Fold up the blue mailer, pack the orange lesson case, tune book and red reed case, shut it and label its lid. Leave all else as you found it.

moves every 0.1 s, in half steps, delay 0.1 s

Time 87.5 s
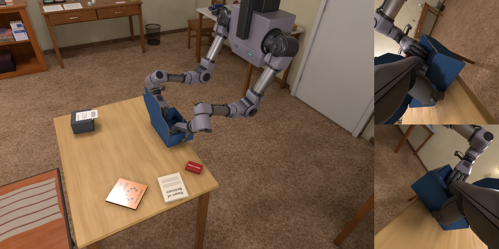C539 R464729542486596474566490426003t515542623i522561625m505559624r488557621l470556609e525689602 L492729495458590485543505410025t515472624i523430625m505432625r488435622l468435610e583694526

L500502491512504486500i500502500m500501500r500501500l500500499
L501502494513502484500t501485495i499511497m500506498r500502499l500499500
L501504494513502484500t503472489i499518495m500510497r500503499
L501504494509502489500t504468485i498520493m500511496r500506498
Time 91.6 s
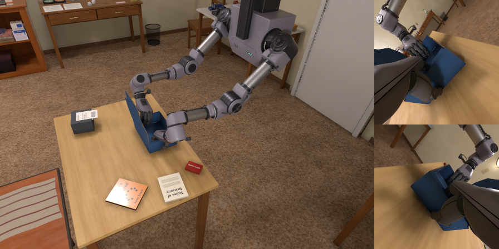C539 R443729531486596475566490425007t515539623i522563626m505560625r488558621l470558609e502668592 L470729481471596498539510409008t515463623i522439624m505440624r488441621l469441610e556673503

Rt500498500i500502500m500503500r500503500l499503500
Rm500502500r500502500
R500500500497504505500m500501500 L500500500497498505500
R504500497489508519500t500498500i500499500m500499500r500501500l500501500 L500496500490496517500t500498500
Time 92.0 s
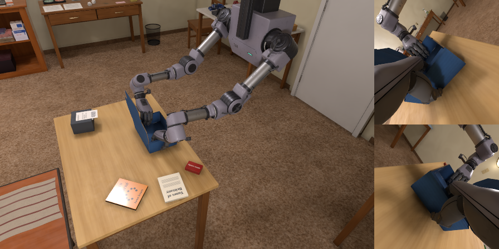C539 R443729531485596474565490425011t515537623i522565626m505563624r488561621l469561609e503670592 L470729481470595498540510409009t515463622i522439625m505440624r488440621l469440610e556674504

R510500499484510528500t500496501i500498500r500502500l500502500 L503494504484496528500i500500499m500500499
R511498501482512529500t500496501i500498500m500499501 L504496505481496530500
R504494500482512529500 L501496503482494529500
R498492499482512531500t500498500 L497492501482494531500
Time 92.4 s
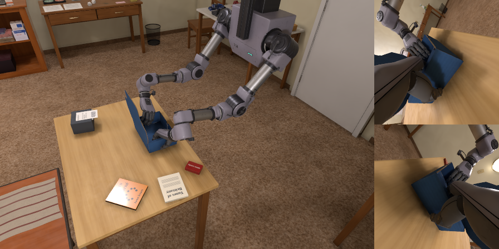C539 R444728530468589467561493421013t515534624i522563626m505562625r488562621l469563609e513680596 L470728481455589488540508409009t515463623i522439624m505439624r488440621l469440610e564682509

R502494501482512531500 L500494500482496531500
R504496500482512531500 L500496500482496531500t500498499i500500501
R504496500482510531500m500501500 L499496502483494530500
R501496498482512531500t500499501 L497494501481494530500
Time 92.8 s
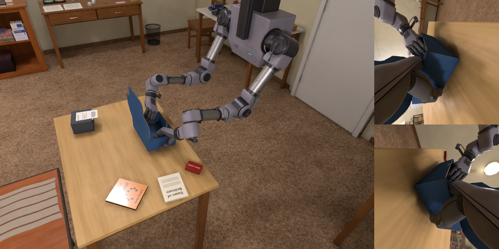C539 R443726530443572459555496416015t515532624i522563626m505562625r488563621l468563609e529690602 L469726481435571473543505410009t515462623i522438624m505439624r488439621l469439610e575690517

R501500498486510524500 L499500502484496525500t500498499i500501500
R503510499492504514500 L502510501t501497499i500502500m500501500
R501518498 L502518501498500503500t501497498
R502524501500500500500 L502524501t500496498
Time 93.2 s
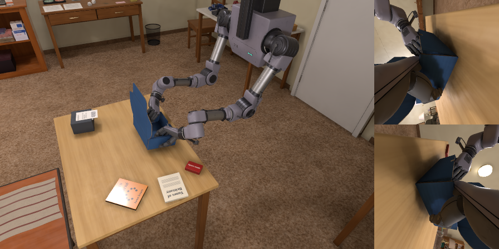C539 R442725530431559457551496414016t515531625i522563626m505563625r488563621l468563609e535692603 L468725481427560466545504411008t515462622i522439625m505439624r488439621l469439610e578692520

R507530504 L508530502i500502499
R510532506 L511534504i500501499
R511532509 L515534506t499495498
R513530510 L517530507t499504502i500497501m500497502r500499500l500498500
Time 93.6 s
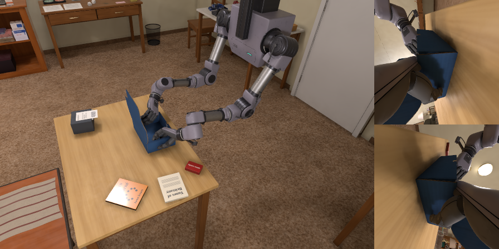C539 R441726529432561458550496413016t515531625i522563626m505563625r488563621l468563609e534692602 L466726480428561466546504411007t516462622i522440624m505440624r488439621l469440610e577691519

Lt500502501i500500501m500498501r500503500l500502500
Lt500497500i500502500m500500501
Lt500504501i500499500m500500501r500498500l499497500
Lt500505502r500496500
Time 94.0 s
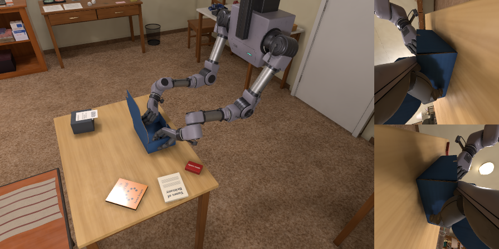C539 R441727529433562459549496413016t515531625i522563626m505563625r488563621l468563609e534692602 L466726480429562466546504411009t515463623i522440625m505438625r488441622l469441610e577691519

Lt500506502m500499500
R511522509t500498500i500502500m500502500r500502500l500502500 L515524506t500505501i500496501m500497500r500496500l499496500
R507514508t500494500i501505500m500506500r499506500l499506500 L511516504t500507500i501493501m500494500r499494500l499494500
R503506506t500493500i501506500m500506500r499507500l499506500 L505506503m500494500r499494500l499494500
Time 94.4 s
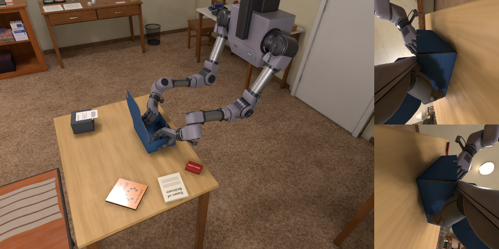C539 R441727529433562459549496413019t515530625i522564626m505564625r488564621l468565609e533692602 L466726480429562466546504411019t515470625i522436625m505436626r488435621l468434610e577691519

R500498504 L501498503
R498488503500498500500 L499488502502502501500
R500474504506498481500l500501500 L502476501513502484500
R499466502510498466500 L501468498522502473500
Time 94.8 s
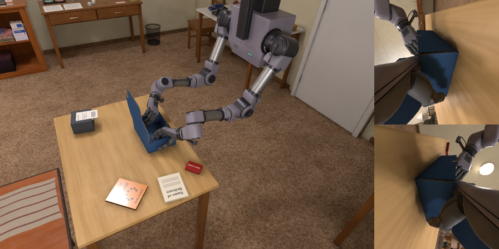C539 R441725529433562459550497413030t515524625i522569626m505569625r487570621l467570609e532692602 L467725480429562467545504411029t515475624i522431626m505431626r487430622l467430610e576691519

R497468498513500461500 L497468496525500468500
R499474502513500459500 L501472498526500466500
R502470505514500458500 L504468500527500465500
R502462505516498459500 L504462500527502465500
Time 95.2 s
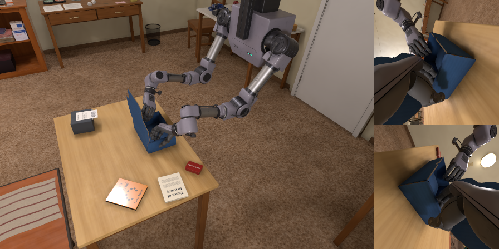C539 R442719530457584466548490413030t515524625i522569626m505569625r487570621l467570609e520685598 L468718481448584482546510412029t515475624i522431626m505431626r487430622l467430610e566684511

R503456504516494459500 L505458498525504464500
R504450509512498458500 L510450494527502467500
R505436524507504458500 L521436491532496472500
R505428544499510465500 L537444484530484480500t500502500i500498500m500498500r500499500l500499500
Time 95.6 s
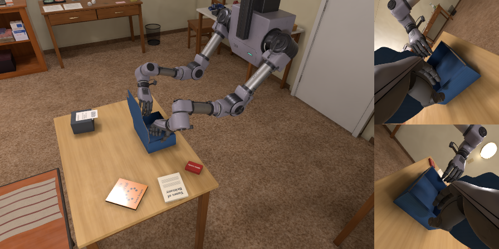C539 R444709533485596475545484412030t515524625i522569626m505569625r487570621l467570609e508677597 L471708481471596501549516414029t515475624i522431626m505431626r487430622l467430610e558675502

R504422571493512480500 L552476476519468490500t500505500i501495500m500495500r500495500l499495500
R506420592490512492500 L563502473511458497500t500509500i501492500m500492500r499492500l498492500
R505422597490512497500 L566512473505454498500t500511500i501490500m500490500r499490500l498490500
R502418595489512496500 L564508467504452500500t500511500i501489500m500489500r499489500
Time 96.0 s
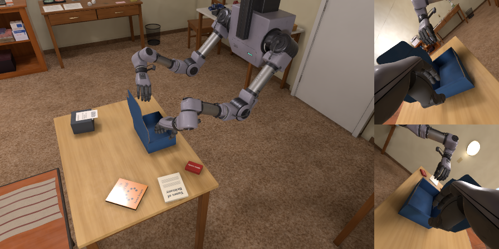C539 R445691549495596471534475409030t515524625i522569626m505569625r487570621l467570609e504680615 L482703476476597507570522432042t515482625i523424626m505424626r487424622l466423610e573684499

R501418592489512496500 L561506468504454500500t500511500i501489500m500489500r499489500l498490499
R502418595489514496500 L564508467504454500500t500511500i501489500m500489500r499489500l498490499
R503418598489514496500 L564510467504452500500t500511500i501490500m500489500r499490500l498490498
R503416598488512498500 L563508469505452498500t500511500i501490500m500489500r499490500l498492497
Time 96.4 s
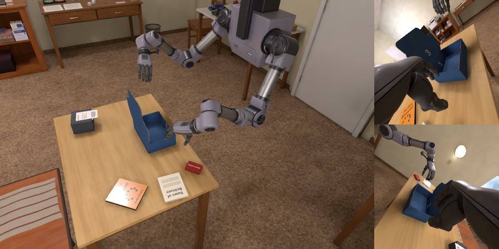C539 R445673569494593465524467409030t515524625i522569626m505569625r487570621l467570609e499675645 L496705468474597502589524462070t515496625i524410626m505410626r485410622l463410609e593691499

R502418595488512498500 L560506470505454498500t500511499i501490499m500489499r499490500l498492496
R502416595489512496500 L561506468504454500500t500511498i501490498m500489499r499489500l498492496
R502422591489512496500 L560508470504456500500l499494497
R502434574489510499500 L558508470505458498500m500496500
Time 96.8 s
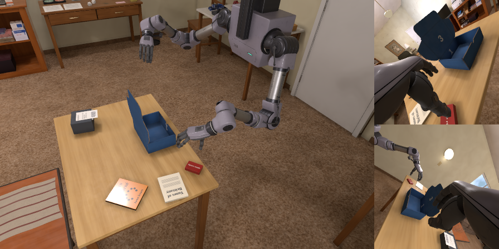C539 R446656587493591459516460410030t515524625i522569626m505569625r487570621l467570609e499659673 L508706462475597498596525492095t515508624i526398625m505398625r484398622l461403606e607694500

R501464539494506499500 L558506470505456498500
R500490509 L560506467503454499500i500499500
L562506463503454499500
L562506466505454498500
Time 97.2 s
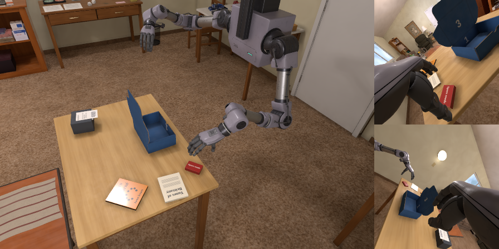C539 R446647597492589455511456411030t515524625i522569626m505569625r487570621l467570609e503639690 L522707455476597493593525526096t515512623i526395624m505393625r484394622l460398603e622694501

L563508469505454498500
L561506468504454497500
L561506465505454498500
L562506466505452498500
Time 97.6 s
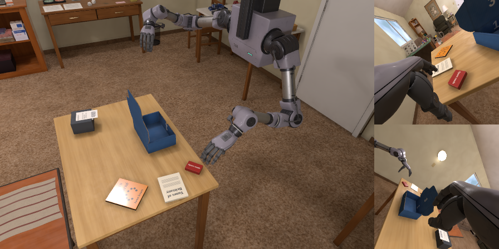C539 R446647597492589455511456411030t515524625i522569626m505569625r487570621l467570609e503639690 L537708447481598489576522561096t515512623i526394624m505393625r484394622l460398603e636690501

L562508466504452497500
L562508466505452498500
L562506466505454498500
L562506466505452498500
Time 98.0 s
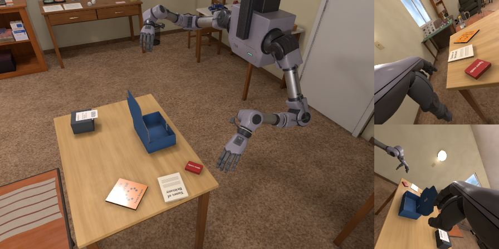C539 R446647597492589455511456411030t515524625i522569626m505569625r487570621l467570609e503639690 L551709440485598487551519584096t515512623i526394624m505393625r484394622l460398603e644686498

L562506466505452498500
L562506466505452498500
L563506464504452497500
L563506464504452497500
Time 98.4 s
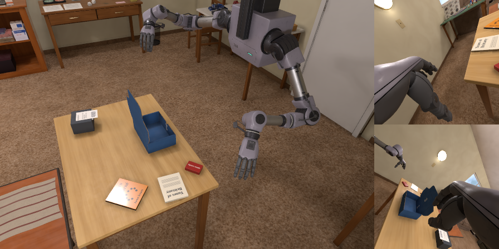C539 R446647597492589455511456411030t515524625i522569626m505569625r487570621l467570609e503639690 L565711432490599487518515597096t515512623i526394624m505393625r484394622l460398603e650681492

L562506466505454498500
L561506468505454498500
L563506464505452498500
L562506466505452498500
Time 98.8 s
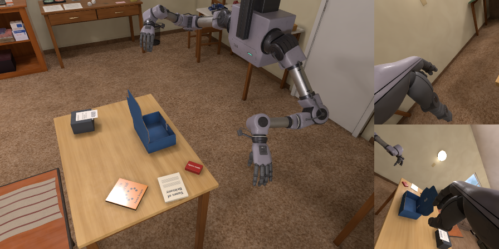C539 R446648597492589455511456411030t515524625i522569626m505569625r487570621l467570609e503639690 L579712425495599488482511598096t515512623i526394624m505393625r484394622l460398603e654673484

L562504466505454498500
L561504465505454498500
L561504465505454498500
L560504467505454498500
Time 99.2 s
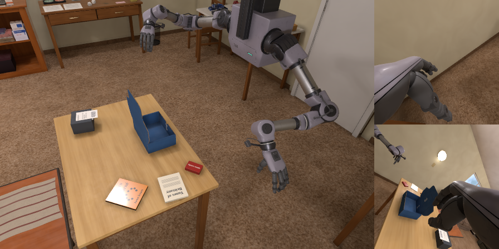C539 R446648597492589455511456411030t515524625i522569626m505569625r487570621l467570609e503639690 L592713417499600491449507586096t515512623i526394624m505393625r484394622l460398603e656662475

L562504466505454498500
L563504464505454498500
L565504465505452498500
L556504469505458498500
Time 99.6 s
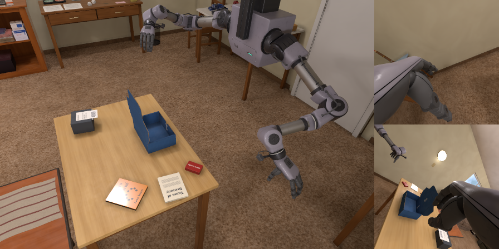C539 R446648597492589455511456411030t515524625i522569626m505569625r487570621l467570609e503639690 L606714410502600496422504563096t515512623i526394624m505393625r484394622l460398603e656650466

L529502484503478499500
hold
hold
hold
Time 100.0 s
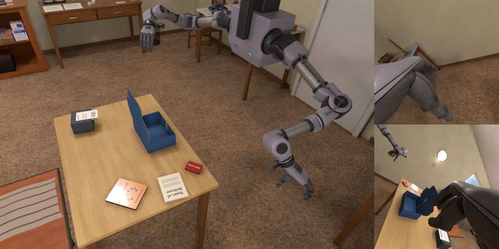C539 R446647597492589455511456411030t515524625i522569626m505569625r487570621l467570609e503639690 L612715407503600498414504551096t515512623i526394624m505393625r484394622l460398603e656648465

R500500500
hold
R497500501 L500500500
R497498498
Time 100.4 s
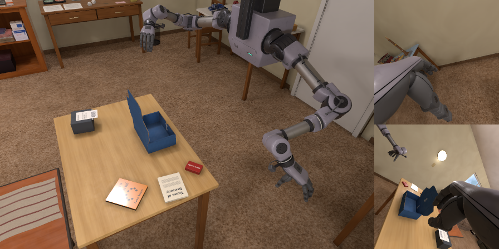C539 R446648597492589455511456411030t515524625i522569626m505569625r487570621l467570609e503640690 L612715407503600498414504551096t515512623i526394624m505393625r484394622l460398603e656648465

R497498498
R498500499
hold
hold
hold
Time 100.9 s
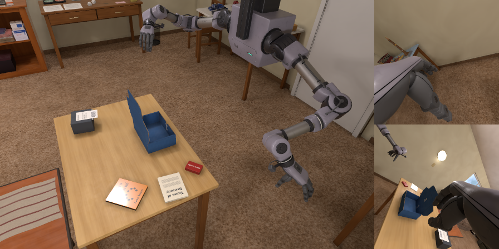C539 R446647597492589455511456411030t515524625i522569626m505569625r487570621l467570609e503641689 L612715407503600498414504551096t515512623i526394624m505393625r484394622l460398603e656648465

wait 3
Li500499500
Lt500505498i501493497m500497498r500498499
Lt500514494i502484491m500488493r499492496l499496498
Lt500521488i502479485m500482488r499487492l498491494
Lt500520486i503477482m500482486r498481486l496484487
Li501488489m500484487r498481485l495480481
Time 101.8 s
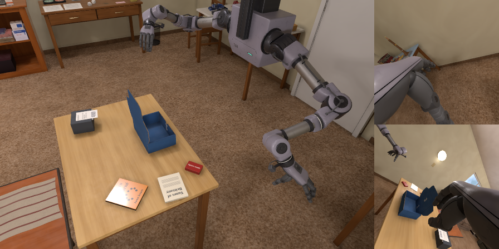C539 R446647597492589455511456411030t515524625i522569626m505569625r487570621l467570609e503641689 L612715407503600498414504551096t515530614i528373611m505376613r483380613l458389597e656648465

Li501495494
Li500500498r499494494
Ll499497496
B500501499
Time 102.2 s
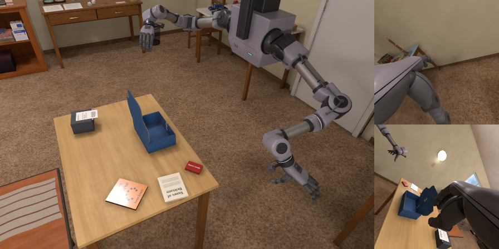C539 R446647597492589455511456411030t515524625i522569626m505569625r487570621l467570609e503641689 L612715407503600498414504551096t515538607i529368605m505367605r481368602l455376583e656648465

B499504494
B498508487
B496513479
B495518471
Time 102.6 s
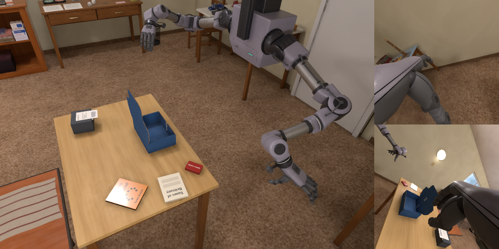C539 R448647600490589456508456410030t515524625i522569626m505569625r487570621l467570609e509641690 L608715404503600498416504554096t515538607i529368605m505366605r481367602l455375582e654648460

B494523463
B494527457
B493531451
B492535444
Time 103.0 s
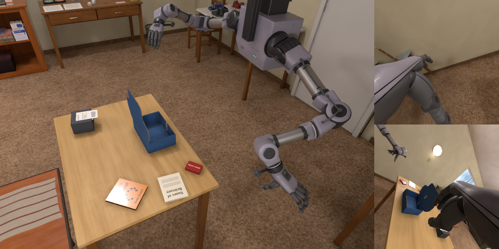C539 R459647609484589457496456410030t515524625i522569626m505569625r487570621l467570609e531640691 L592715395503600497424504564096t515538607i529368605m505366605r481367602l455375582e645648445

B491538438
B491542433
B491545428
B490546426
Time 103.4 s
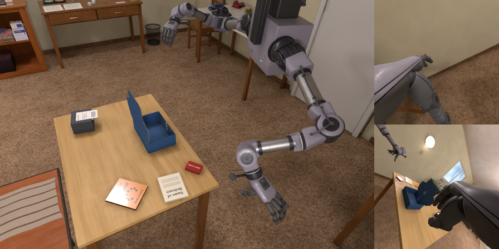C539 R476647620477589460481456412030t515524625i522569626m505569625r487570621l467570609e556640689 L570715386502600497436504577096t515538607i529368605m505366605r481367602l455375582e633648429

B490549422
B490550420
B490551418
B489552417
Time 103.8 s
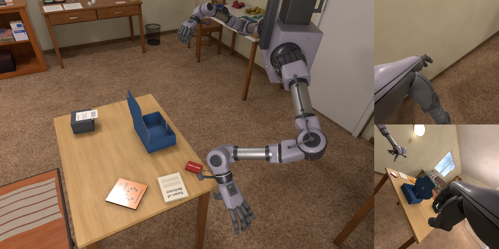C539 R505647630467589468458456421030t515524625i522569626m505569625r487570621l467570609e605640673 L532715379502600496459504591096t515538607i529368605m505366605r481367602l455375582e601648402

B489551418
B490551419
B490549422
B490548423
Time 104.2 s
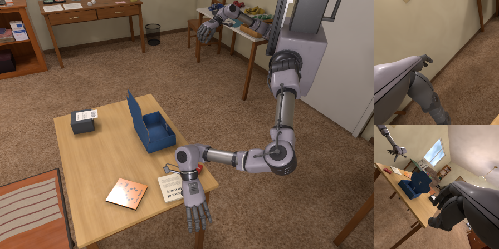C539 R533647633460589477440456434030t515524625i522569626m505569625r487570621l467570609e641640649 L497715383501600496483504598096t515538607i529368605m505366605r481367602l455375582e570648387

B490547425
B491545428
B491541433
B492538438
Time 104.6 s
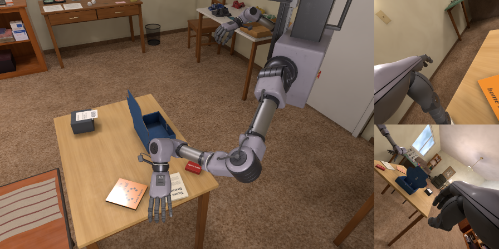C539 R557647629456589486427456448030t515524625i522569626m505569625r487570621l467570609e666640622 L468715393500600496504504600096t515538607i529368605m505366605r481367602l455375582e540648382

B492536443
B493531451
B493527456
B494523462
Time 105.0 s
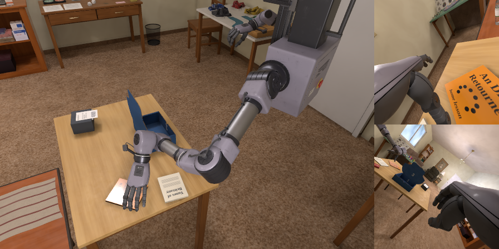C539 R574647623455589493419456461030t515524625i522569626m505569625r487570621l467570609e680640599 L449715404499600496520504598096t515538607i529368605m505366605r481367602l455375582e518648381

B495519470
B497514478
B498509486
B499504494
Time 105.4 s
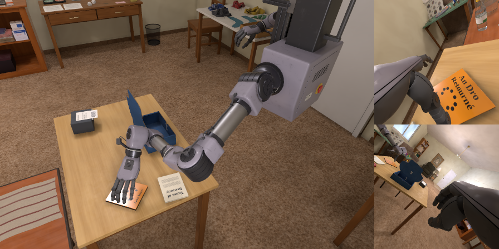C539 R581647619454589496417456466030t515524625i522569626m505569625r487570621l467570609e685640589 L441715409499600496527504596096t515538607i529368605m505366605r481367602l455375582e510648382

hold
hold
hold
hold
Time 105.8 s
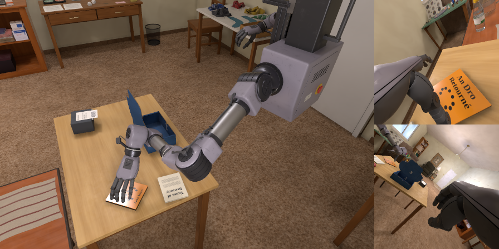C539 R582647619455589496417456467030t515524625i522569626m505569625r487570621l467570609e686641588 L441715410499600497527504596096t515538607i529368605m505366605r481367602l455375582e508648382

L496524507i500501501m500502501r500501501l500501502
L495544517500502500500t500497502i499504504m500505504r500504504l501504505
L502538518i499505505m500505505r501505505l501504505
Lt500496502i499505504m500505504r501505504l501503504
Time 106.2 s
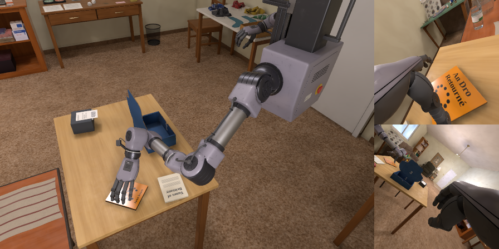C539 R582647620455589497416456467030t515524625i522569626m505569625r487570621l467570609e686641588 L440721413499600497528503596096t515536608i529372608m505371609r481371605l456378586e513663389

Lt500495503m500501500
Lt500499501i500501501m500501501r500501501l500500501
hold
Lt500501499
